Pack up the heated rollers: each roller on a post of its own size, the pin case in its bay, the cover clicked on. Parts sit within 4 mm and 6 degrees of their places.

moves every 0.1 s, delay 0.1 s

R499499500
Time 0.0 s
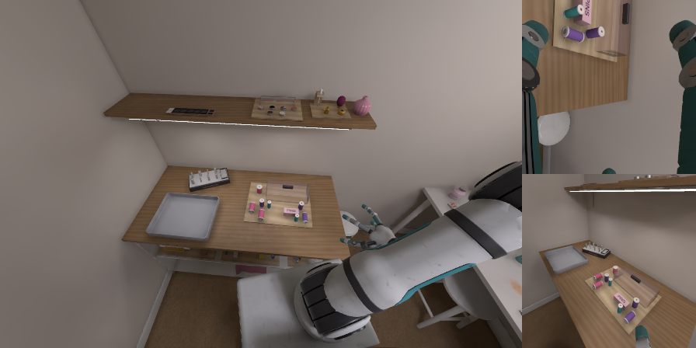C547 R608682340467556576577469556158t500410647i585472647m553573647r447573647l415472647e596551282

B501503500
B503510500
B505521500
B508532500
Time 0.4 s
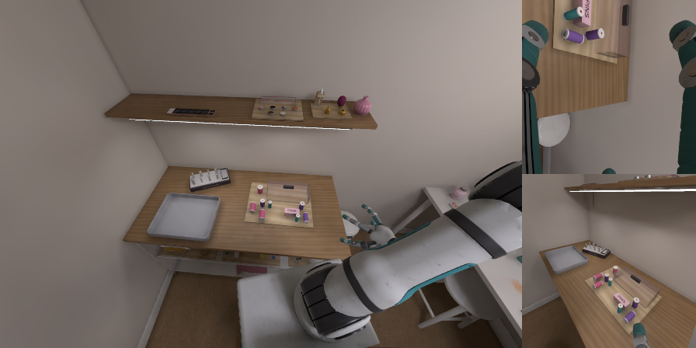C547 R607682340467556576577469556158t500410647i585472647m553573647r447573647l415472647e596551282

R496499500 B511541500
B513548500
B514555500
B516560500
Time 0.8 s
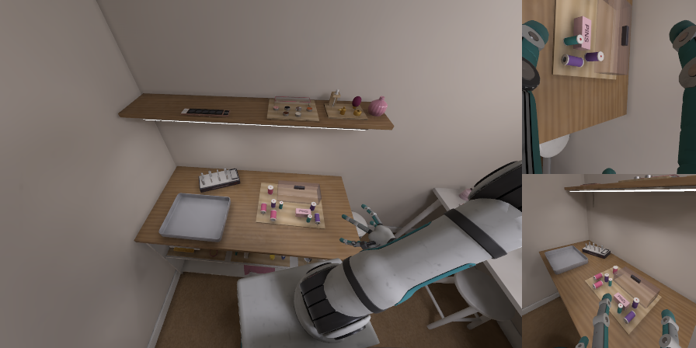C547 R607682339467556576577469556158t500410647i585472647m553573647r447573647l415472647e599551282

B517563499
B517565499
B517565500
B516563500
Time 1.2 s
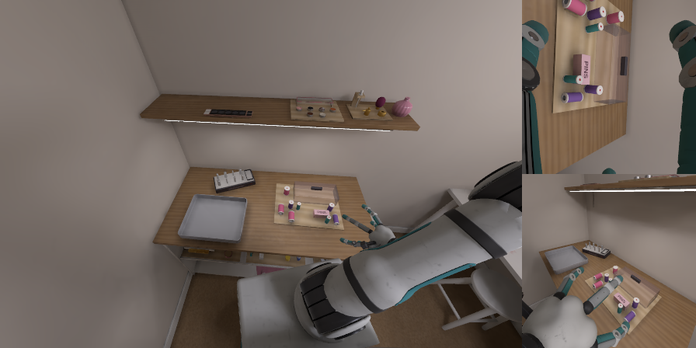C547 R608682340467556576577469556158t500410647i585472647m553573647r447573647l415472647e600551282

B515559500
B514553500
B512546500
B510537500
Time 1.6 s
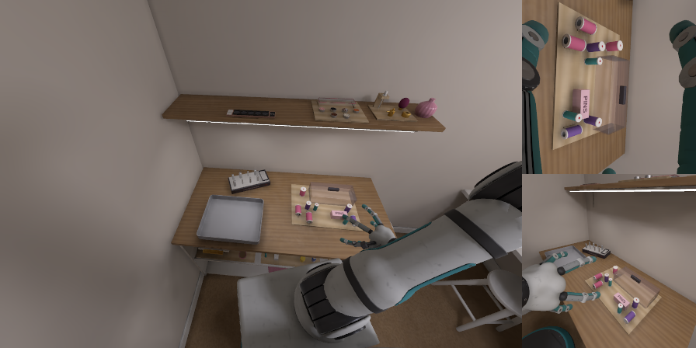C547 R609682340467556576577469556158t500410647i585472647m553573647r447573647l415472647e600551282

B507528500
B505518500
B502508500
hold
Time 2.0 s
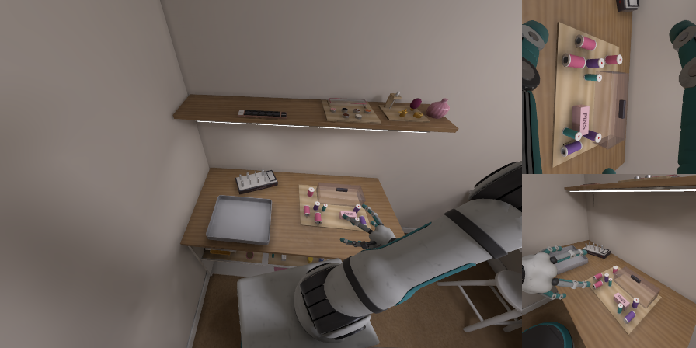C547 R609681340468556576577469556158t500410647i585472647m553573647r447573647l415472647e598551282

hold
hold
hold
hold
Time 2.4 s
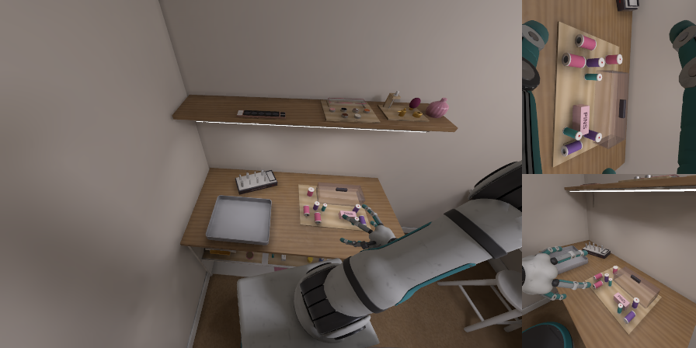C547 R608682340467556576577469556158t500410647i585472647m553573647r447573647l415472647e596551282

R499500500498499500500t500503500i497501500m498498500r502498500l503501500
R500500500495499500500t500506500i494502500m496495500r504495500l506502500
R500501501492498499500t500509500i491503500m495492500r505492500l509503500
R499502503489497499500t500510500i491503500m494492500r506492500l509503500
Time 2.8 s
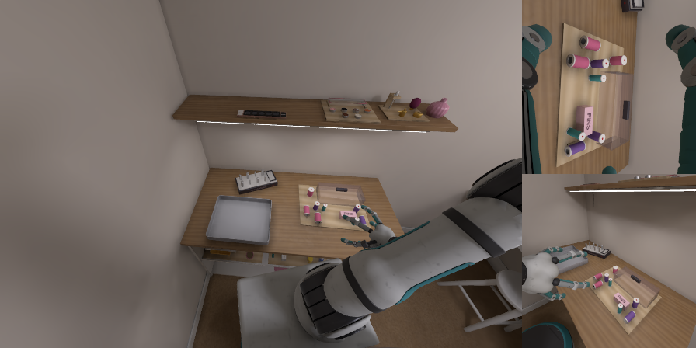C547 R608682339466559573576472558154t500415647i581474647m550569647r450569647l419474647e595550282

R498503505486497498500t500509500i490503500m494492500r506492500l510503500
R499503506484497497500t500507500i490503500m494492500r506492500l510503500
R498503508483498496500t500505500i490503500m494491500r506491500l510503500
R498503510483498494500t500505500i490504500m494491500r506491500l510504500
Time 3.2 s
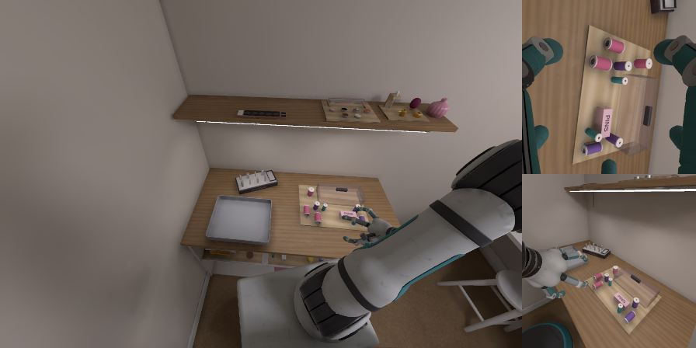C547 R608684341466574557573483566130t500426647i568478647m542558647r458558647l432478647e589547286

R498503513483499492500t500506500i490504500m494491500r506491500l510504500
R498503515484500490500t500507500i490504500m493491500r507491500l510504500
R497504518486501488500t500508500i489503500m493491500r507491500l511503500
R496504520488501487500t500509500i489503500m493491500r507491500l511503500
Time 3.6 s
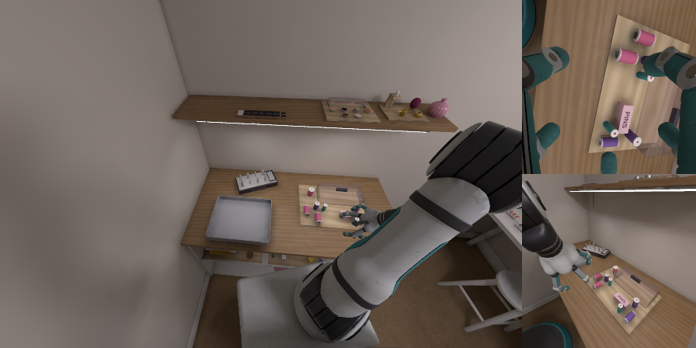C547 R608686346476590537570490570107t500434647i556482647m535548647r465548647l444482647e581544291

R496505524490503486500t500509500i489503500m493491500r507491500l511503500
R496505527493505484500t500509500i489504500m493491500r507491500l511504500
R496506529498506484500t500509500i490503500m496494500r504494500l510503500
R495507530501506486500t500509500i495502500m497495500r503495500l505502500
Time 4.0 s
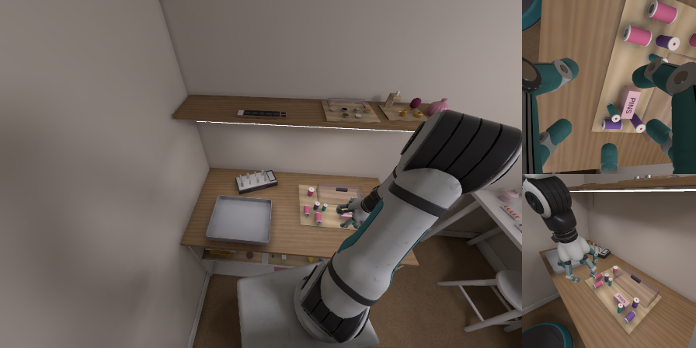C547 R607689355495597525571486569085t500444647i545485647m527538647r472538647l455485647e573543298

R495508533505508488500t500510500i496501500m497496500r503496500l504501500
R496509536509509489500
R497507528510507492500t500506500
R498504517507505496500t500503499i497501499m498497499r502497499l503501499
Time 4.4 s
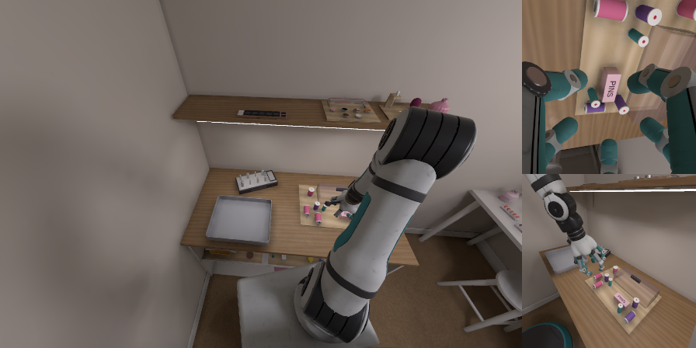C547 R606693372518593532574466558067t500456647i538487647m524533647r476533647l462487647e569546307

R498502511506504499500t500503500i500500499m500500499r500500499l500500499
R498502510506503500500t500502500
R498502510506502500500i501500500m501501500r499501500l499500500
R498503509506502500500
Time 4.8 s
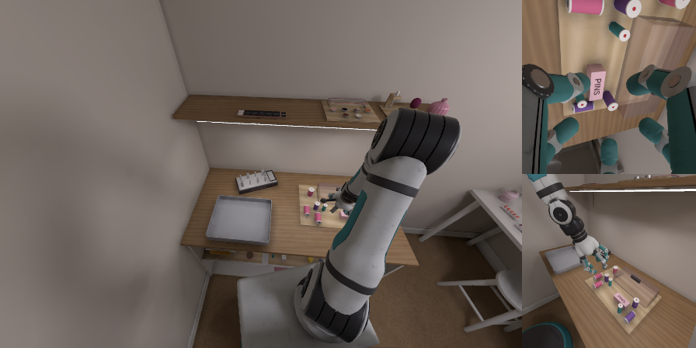C547 R605694378522589539576459551064t500459647i538488646m523532646r477532646l462488646e569548311

R499504512507504501500
R499507519511506503500
R498509524514507505500
R498510523515507507500
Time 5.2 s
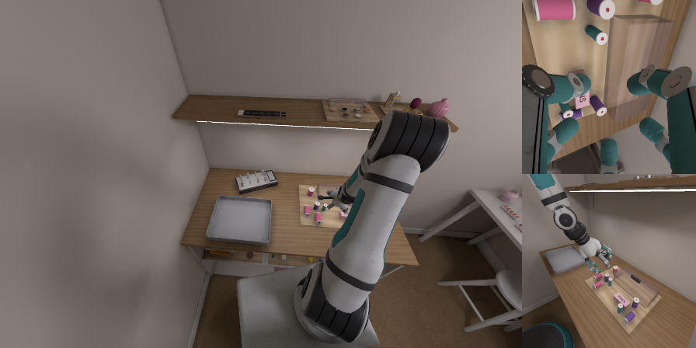C547 R605696384523585547579456542064t500460647i538488646m523532646r477532646l462488646e570551315

R499510521515506508500
R499510519514506510500
R499510516513506511500
R500510514513505512500
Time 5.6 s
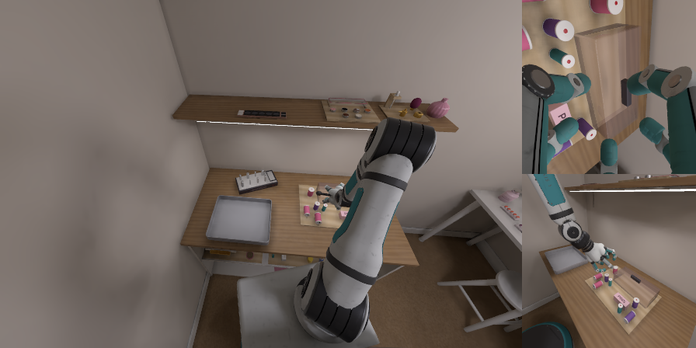C547 R604701396518575564589460522064t500460647i538488646m523532646r477532646l462488646e574559322

R499510513512504514500
R500510512511504515500
R500510510510504515500
R500511508509503515500
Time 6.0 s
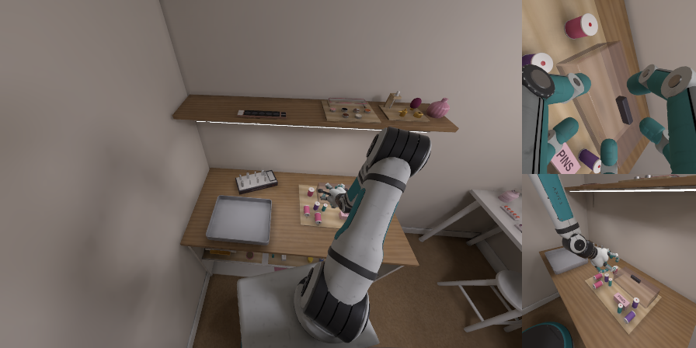C547 R603706402508566575597477510064t500460647i538488646m523532646r477532646l462488646e580567326

R500511507509503515500
R500511506508502516500
R500511504508502516500
R500511503507502516500
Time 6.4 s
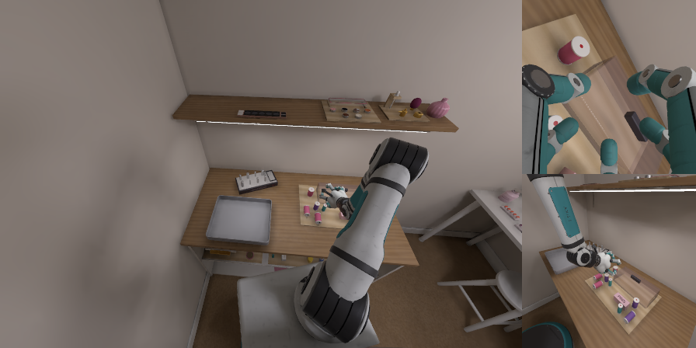C547 R603711406496557582600499505064t500460647i538488646m523532646r477532646l462488646e587577329

R500510502506501516500
R500509501505500514500
R500507499504500511500
R500505499503500508500
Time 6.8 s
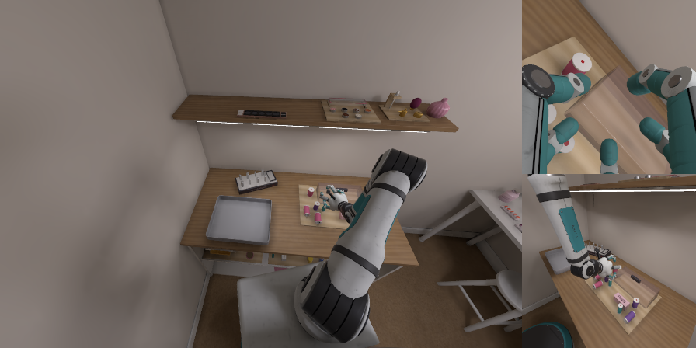C547 R603716407486548586598521504064t500460647i538488646m523532646r477532646l462488646e594586330

R500503499502500505500
hold
R499499499
R499499499500500500500
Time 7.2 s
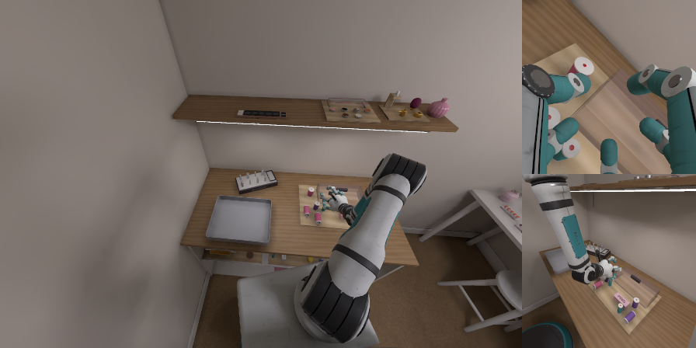C547 R603717407483545588596527505064t500460647i538488646m523532646r477532646l462488646e596590330

R499499499
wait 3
R500497498
hold
hold
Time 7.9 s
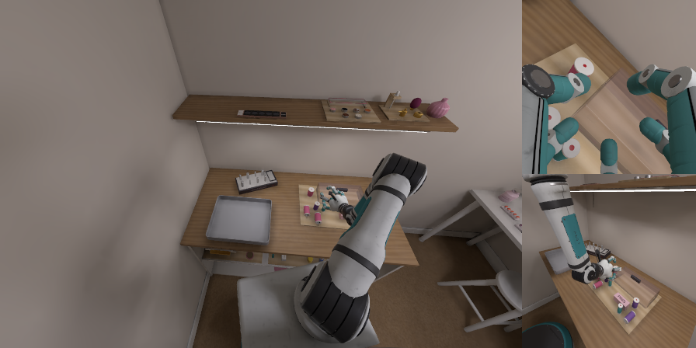C547 R603717407483545587596528504064t500460647i538488646m523532646r477532646l462488646e596590330

hold
R499513498
R500526497
R500528497
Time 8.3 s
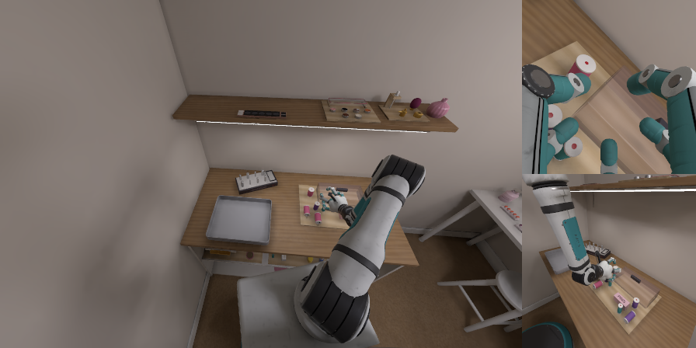C547 R603721406483546587596528505064t500460647i538488646m523532646r477532646l462488646e597592331

R500522498
R499518498
R499515498t500502499i499500500m499499500r501499500l501500500
R500510499t500506499i496501500m497496500r503496500l504501500
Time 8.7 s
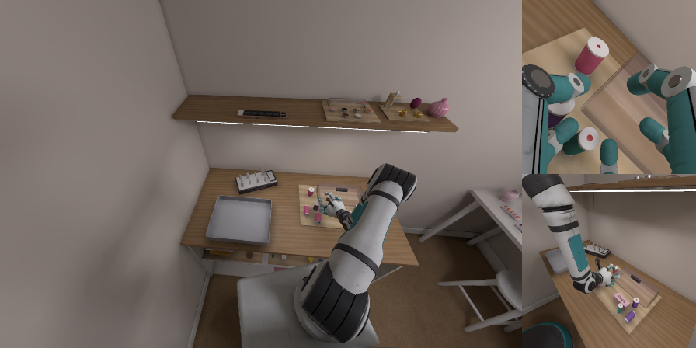C547 R603730406483545587596528505064t500460647i538488646m523532646r477532646l462488646e598602332

R500507499t500505500i492502500m495494500r505494500l508502500
R500503499t500504500i496501500m498496500r502496500l504501500
R499502497t500504500i496502500m498496500r503496500l504501500
R499502497t500504500i496502500m498497500r502497500l504502500
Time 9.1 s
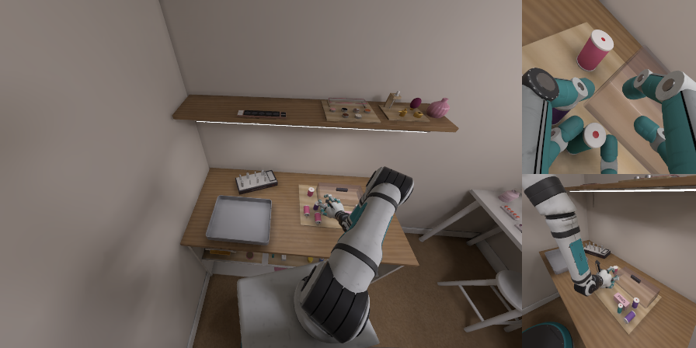C547 R603733406483545587596528505052t500465646i532489646m520527646r480527646l468489646e599606333

R499502498t500499500i499500500m499500500r501500500l500501500
R500501498t500502500i496501499m497497499r502497499l504502499
R500501498t500502500
Rt500503499i497501499m498497499r502496499l504501499
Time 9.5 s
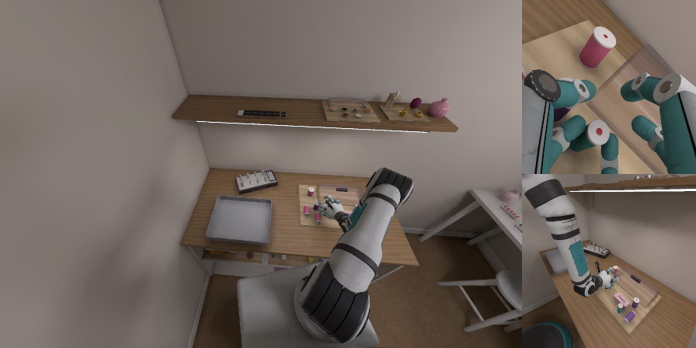C547 R603735405483545587596528504047t500468646i529490646m518525646r483525646l470490646e599607333

Rt500502499i497501499m498497499
Rr501497499l503502499
Rt500501500
R499498499l502502499
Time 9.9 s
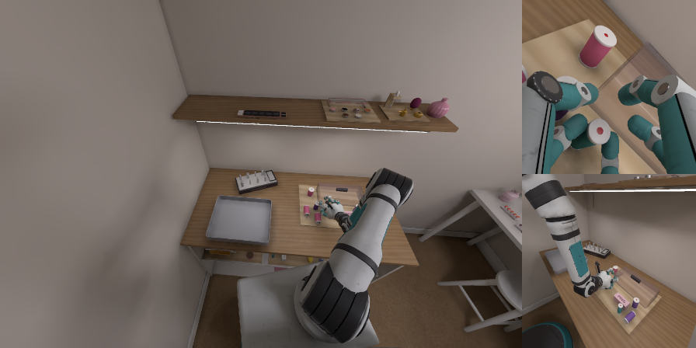C547 R603735405483545587596528504041t500470645i526491645m516522645r484524646l473490646e599607333

R499496499
R499494499
R500491499
R499487499
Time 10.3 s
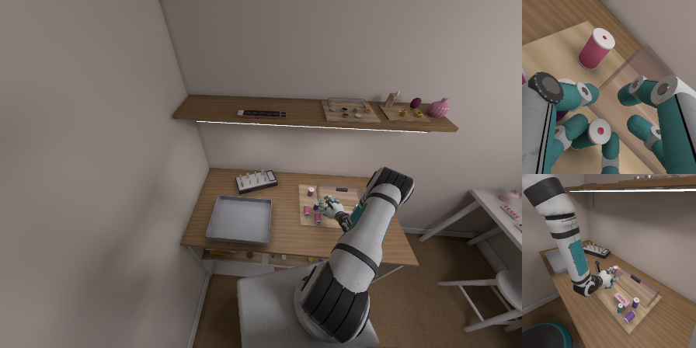C547 R603734405483545587596528504040t500471646i526492645m515522645r484524646l473490646e599606333

R499484499
R499483499
R500484498
R500486499
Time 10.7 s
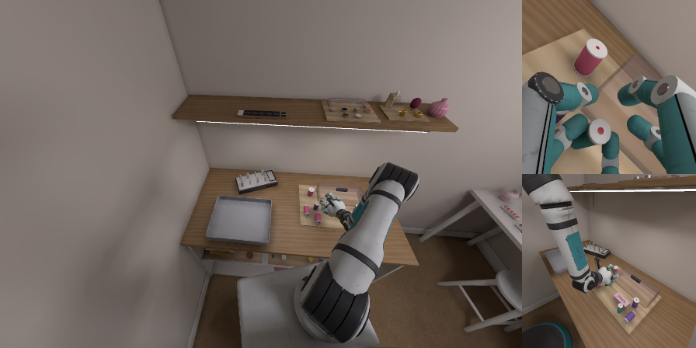C547 R603727405483545587596528504040t500471646i526492645m515522645r484524646l473490645e598600332

R499490499
R499494499
hold
hold
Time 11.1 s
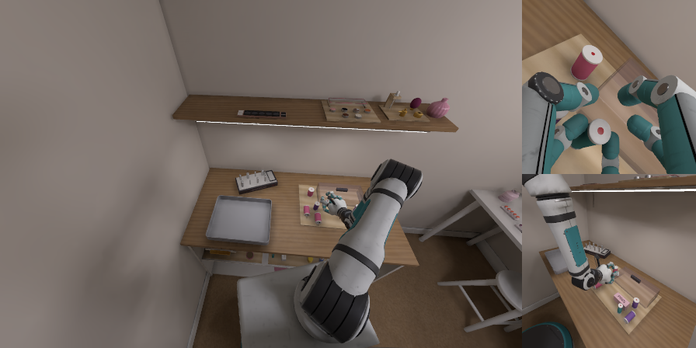C547 R603724405483545587596528504040t500471646i526492645m515522645r484524646l473490645e598597331

hold
hold
R499493499
R497485500
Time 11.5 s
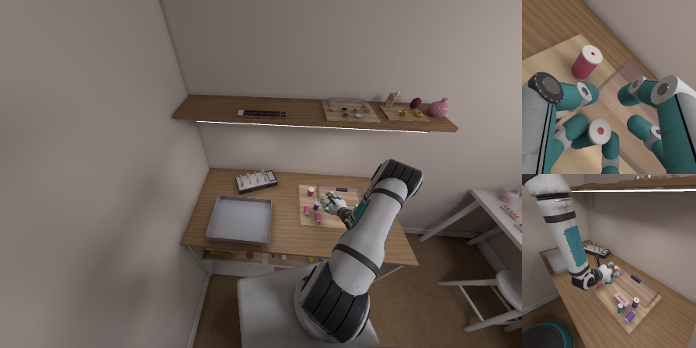C547 R603724405483545587596528504040t500471646i526492645m515522645r484524646l473490645e598597331

R493476504
R487471508
R478468514
R470469519500499500500
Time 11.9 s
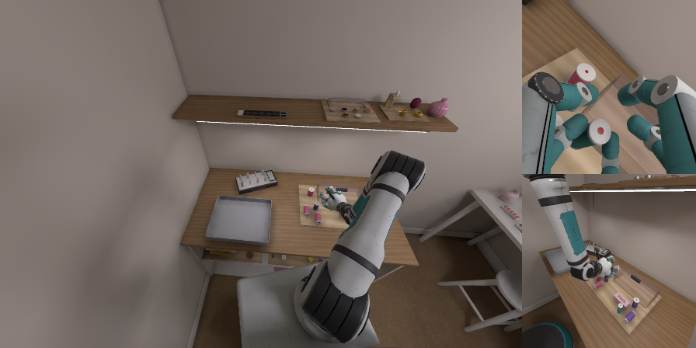C547 R599713408483545587596528504040t500471646i526492645m515522645r484524646l473490645e594588331

R464473522
R461477524500499499500
R459482525
R459485526500498500500
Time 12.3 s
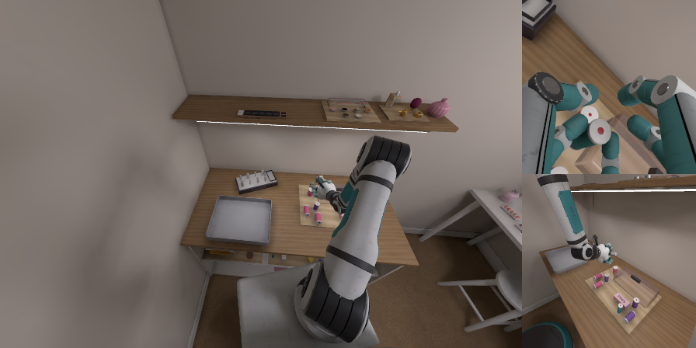C547 R584703418482546587596527505040t500471646i526492645m515522645r484524646l473490645e581578334

R458488526499498500500
R458489526
R457491526500499499500
R457493526500498499500
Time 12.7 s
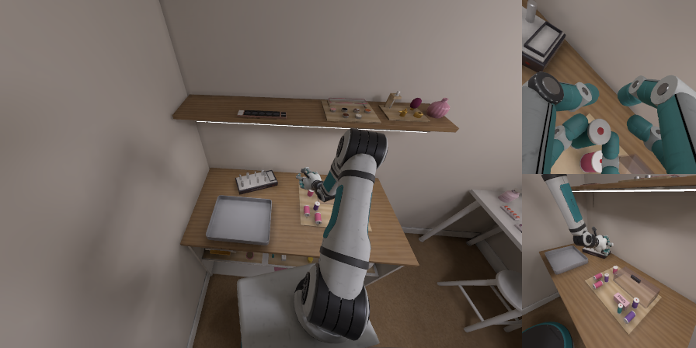C547 R566698430481547586596527507040t500471646i526492645m515522645r484524646l473490645e568575338

R457495526
R457496525500499500500
R456497524499498500500
R456498525
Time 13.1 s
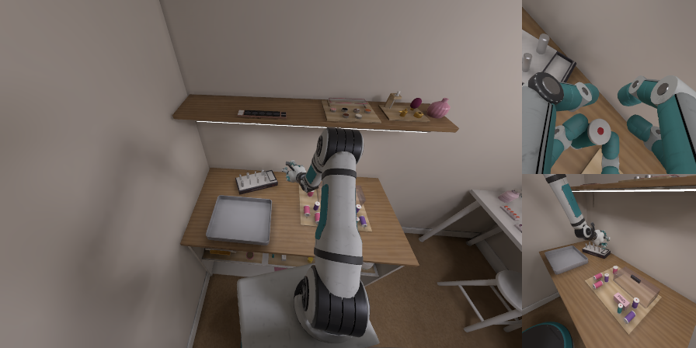C547 R549697440480547586596526509040t500471646i526492645m515522645r484524646l473490645e555576341

R457500525500499500500
R457501524500499499500
R456501524500498499500
R456503523
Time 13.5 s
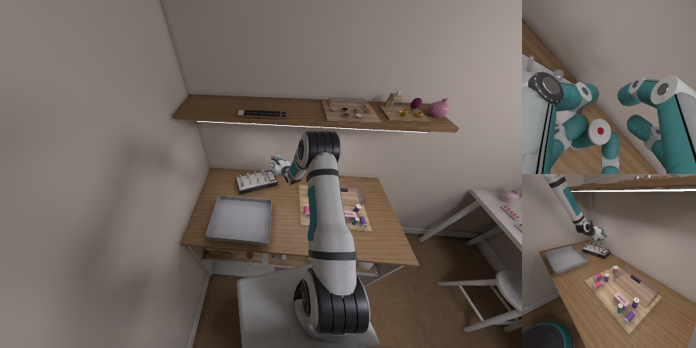C547 R530697452478548585596525510040t500471646i526492645m515522645r484524646l473490645e544580344

R457505523500499500500
R457507523499499500500
R457509522499498500500
R459511521
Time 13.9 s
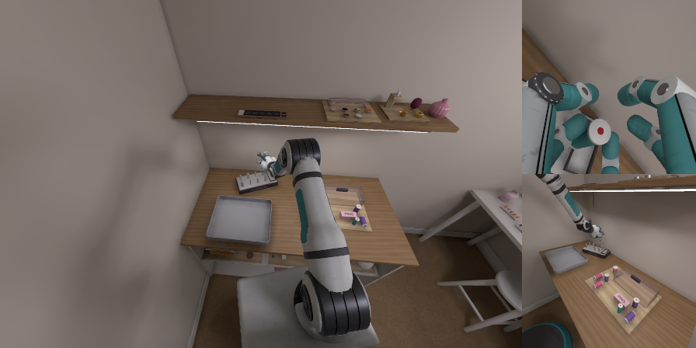C547 R508700464476550584596525512040t500471646i526492645m515522645r484524646l473490645e534588347

R466514517500499500500
R473515513
R484514508
R493511504
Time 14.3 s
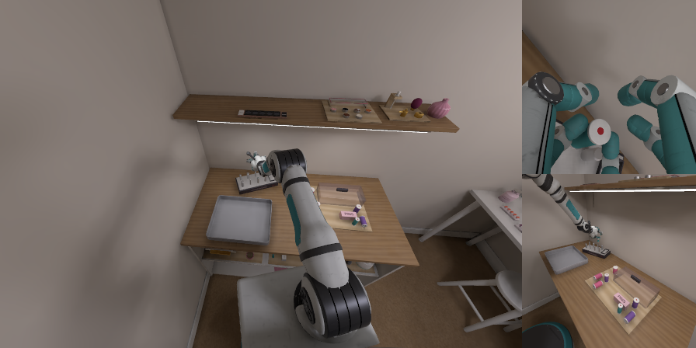C547 R494707471475550583596525514040t500471646i526492645m515522645r484524646l473490645e526600349

R498506500
hold
hold
hold
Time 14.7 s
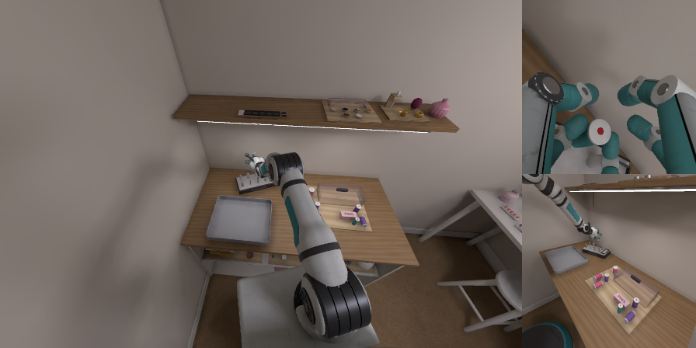C547 R493710472475550583596525514040t500471646i526492645m515522645r484524646l473490645e524605350

hold
hold
R503499500
hold
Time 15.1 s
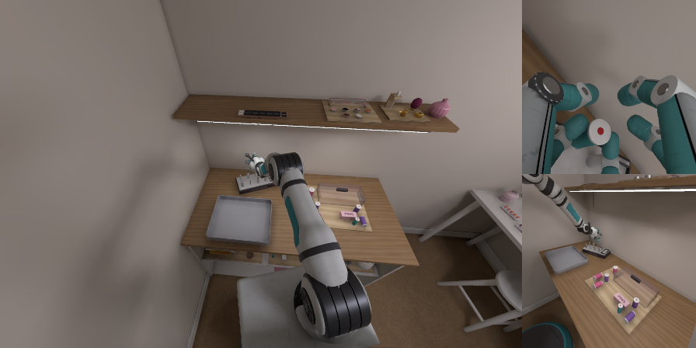C547 R493710472475550583596525514040t500471646i526492645m515522645r484524646l473490645e524605350

hold
hold
hold
R502504497
R502508495499500500500
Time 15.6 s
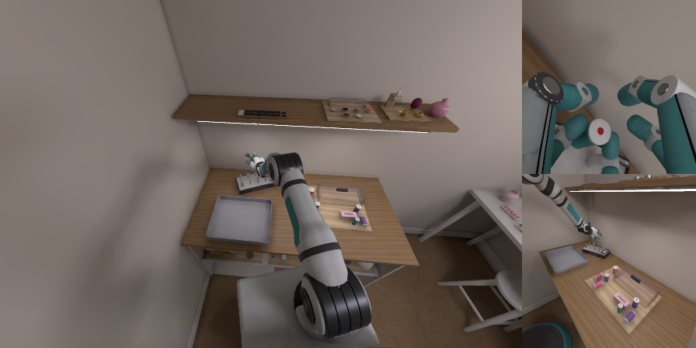C547 R493710472475550583596525514040t500471646i526492645m515522645r484524646l473490645e525605350

R502508496
R501506498
R501505499
R501506499
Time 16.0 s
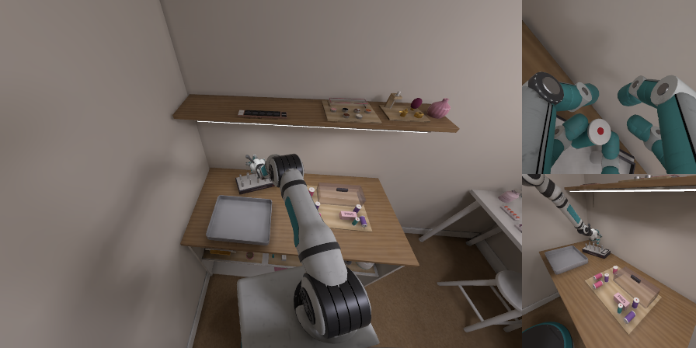C547 R493713471475551583596525514040t500471646i526492645m515522645r484524646l473490645e525607350

R501509499
R501514499
R501517499
R501518499
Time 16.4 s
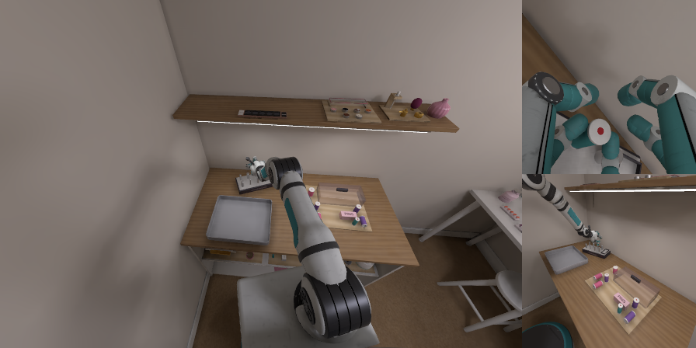C547 R493717471475551583596525514040t500471646i526492645m515522645r484524646l473490645e525611351

R501514499
R501509499
R501504499
hold
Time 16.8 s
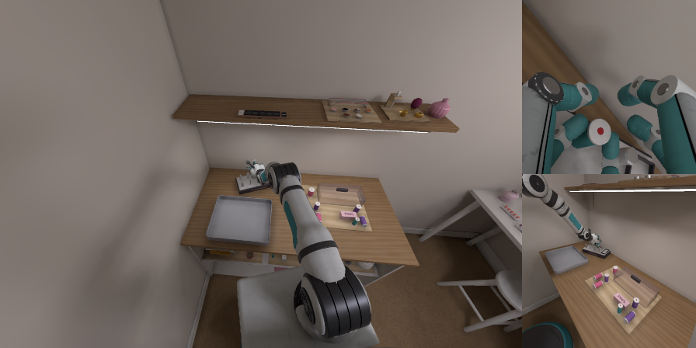C547 R493725471475551583596525514040t500471646i526492645m515522645r484524646l473490645e524618351

hold
hold
Rt500499500i501500500m501501500r499498500l500502500
R501498499t500495500i506498501m504505501r496502500l496500500
R501497500t500491501i510497502m507509502r493506501l491499501
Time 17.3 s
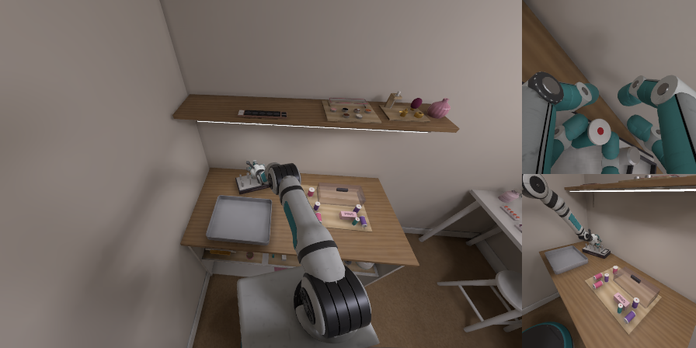C547 R493725471475550583596525514041t500470646i526491645m516522645r484524646l473490646e524618351

R501496501t500491501i511496502m507510502r493508501l490498501
R501496501t500494501m505507501
R501496500i504499500
Rr499501500
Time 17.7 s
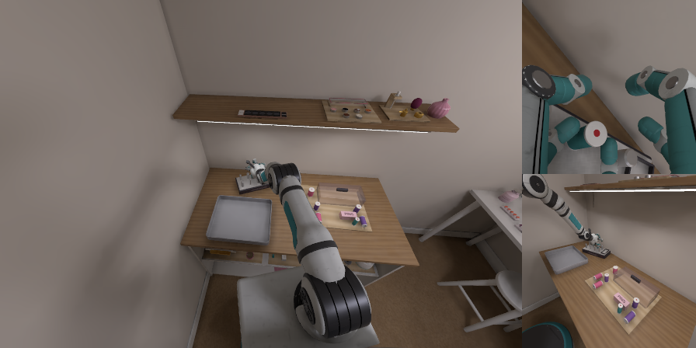C547 R493724471475550583596525514062t500461647i537488647m523532647r477532647l463488647e524618351

R500497499
R500497499
R501495500
R501493499
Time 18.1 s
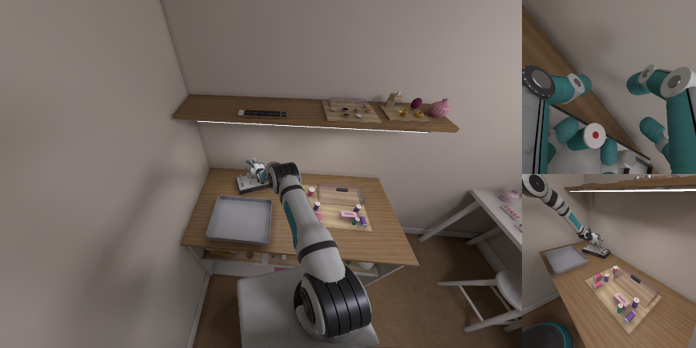C547 R493723471475550583596525514064t500461647i538488647m524533647r477532647l462488647e524617351

R501490499
R501487499
R502484499t500498500i501499500m501501500r499501500l499500500
R508481497t500495500i505498500m503504500r497504500l495499500
